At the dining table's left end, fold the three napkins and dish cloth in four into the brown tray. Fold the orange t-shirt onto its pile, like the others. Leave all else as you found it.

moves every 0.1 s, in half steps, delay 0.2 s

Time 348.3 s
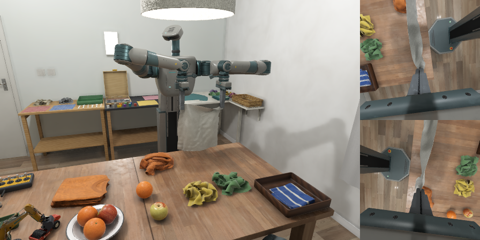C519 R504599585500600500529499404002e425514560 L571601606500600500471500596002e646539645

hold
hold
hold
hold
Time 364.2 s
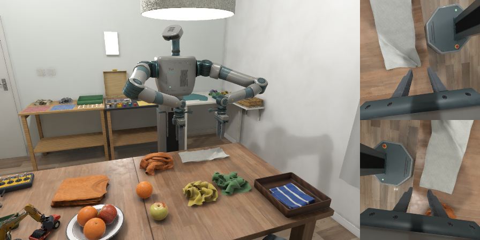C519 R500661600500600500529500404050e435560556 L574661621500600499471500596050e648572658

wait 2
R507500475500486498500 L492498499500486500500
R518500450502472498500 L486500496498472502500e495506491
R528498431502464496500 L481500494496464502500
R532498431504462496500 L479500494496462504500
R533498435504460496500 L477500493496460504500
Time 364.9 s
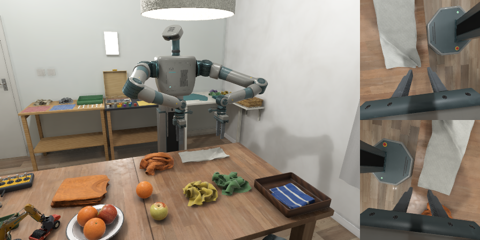C519 R503661593501600501541501409050e435557556 L573661620499600498459501591050e647573657

R535498440502460496500e514474498 L475500493498460504500
R538498446503460494500e518476498 L473500491496460504500
R538496450503460494500e522486500 L471502491496460504500
R539498456502460496500 L469502490496460504500
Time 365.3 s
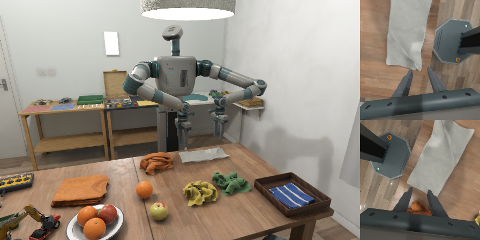C519 R508661583502600504559502420050e437552555 L569661619498600496441502580050e646577655

R540498462502460496500 L469502488496460504500
R540500468502460496500 L467502488496462504500
R539498472503460494500 L467504486496462504500
R538498480503460494500 L465504486498462504500
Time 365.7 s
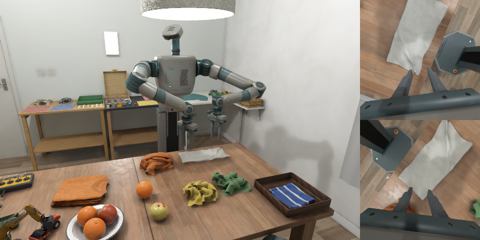C519 R516661574503600507579502439050e442551555 L564662616497600493421502561050e643581653

R538498486505460494500 L465504486498460504500
R537498494504460496500 L465504486496460504500
R534498500502460496500 L463504486496460504500
R535502508500460498500 L463508488496460502500e471536473
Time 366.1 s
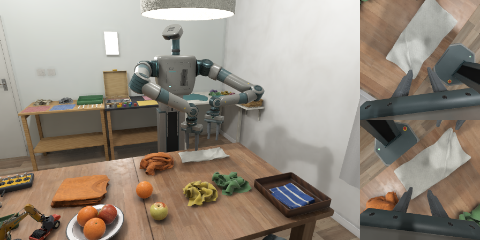C519 R522661571504599510590501457050e446553556 L558663614497600491410501543050e638587650

R537508512500460498500e547514507 L461512486498458502500
R541520515500458500500e557518510 L460518483500458500500
R547528515500458500500e563526515 L456524481500458500500
R552538518500458500500e568536520 L452530480500458500500
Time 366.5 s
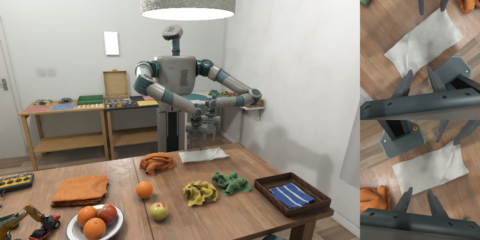C519 R529662572502599512598500481050e454555557 L552665612498599488402500519050e632594645

R556544520500458498500e572542524 L450534480498458500500
R558548521500458498500 L448538480498458500500
R556548520498460500500 L450536482498460500500
R541532515498472500500 L465526488500472500500
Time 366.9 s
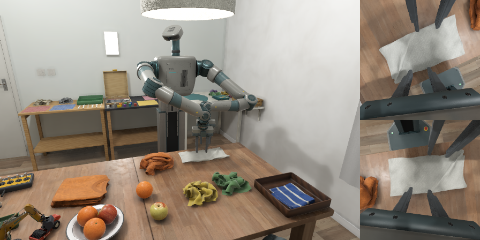C519 R539669575499599513600500507050e467561561 L544671608501599488400500493050e622603641

hold
hold
hold
R498498502 L498498500
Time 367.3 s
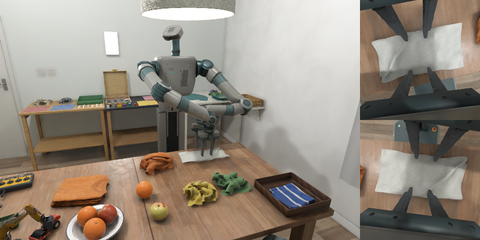C519 R545675577497599512597501523050e473566564 L539675606503599489403500478050e617608639

R498500502 L498500500
R498508502 L498508500498500500500
R498520502 L498518502
R498526502500500498500 L498526502
